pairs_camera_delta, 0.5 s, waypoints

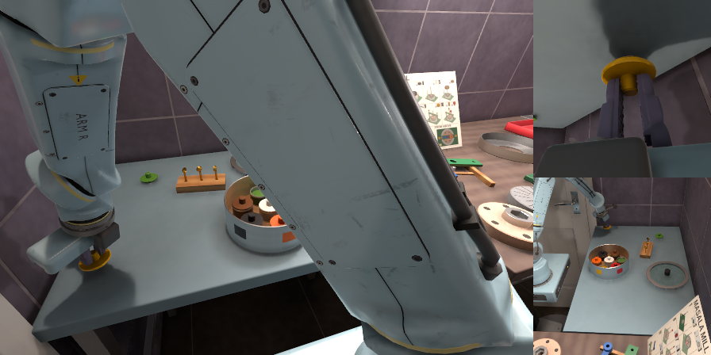R -305 130 439, -31 72 62, -38 50 -78, 14. Camera 402, 0 -85 -53

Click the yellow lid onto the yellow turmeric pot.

position x=+98 y=-59 z=+6 rotation rx=-0.4 ry=+0.0 rz=-0.1 grip=-14
